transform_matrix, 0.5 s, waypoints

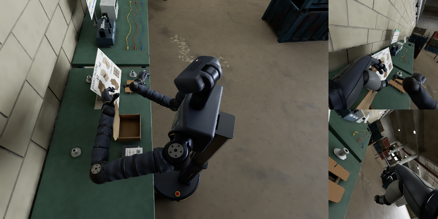R 458 -421 171, -30 -53 -80, 29 -84 45, 63, tips 15 8 124, 24 85 125, 6 86 125, -10 40 66, -22 39 60. L 538 -100 355, -15 -79 -60, -93 31 -18, 22, tips 15 -28 125, 24 -66 126, 6 -65 125, -10 -40 66, -22 -39 59. Base. Camera 98 477 1284, 10 -51 -85, -95 -30 7
right matrix: 0.910 0.290 -0.295 0.458 0.098 -0.844 -0.528 -0.421 -0.403 0.452 -0.796 0.171; gripper: 0.063; thumb: 0.015 0.008 0.124; index: 0.024 0.085 0.125; middle: 0.006 0.086 0.125; ring: -0.010 0.040 0.066; little: -0.022 0.039 0.060
left matrix: -0.327 -0.934 -0.146 0.538 -0.530 0.309 -0.790 -0.100 0.783 -0.180 -0.596 0.355; gripper: 0.022; thumb: 0.015 -0.028 0.125; index: 0.024 -0.066 0.126; middle: 0.006 -0.065 0.125; ring: -0.010 -0.040 0.066; little: -0.022 -0.039 0.059
base: 0.000 0.000 0.000

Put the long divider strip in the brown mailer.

right matrix: 0.938 0.346 -0.029 0.533 0.343 -0.937 -0.072 -0.403 -0.052 0.058 -0.997 0.070; index: 0.024 0.086 0.125; ring: -0.011 0.040 0.067; little: -0.021 0.039 0.059
left matrix: -0.327 -0.934 -0.147 0.538 -0.530 0.309 -0.790 -0.101 0.783 -0.180 -0.596 0.355; index: 0.024 -0.065 0.125; ring: -0.010 -0.041 0.066; little: -0.022 -0.039 0.060
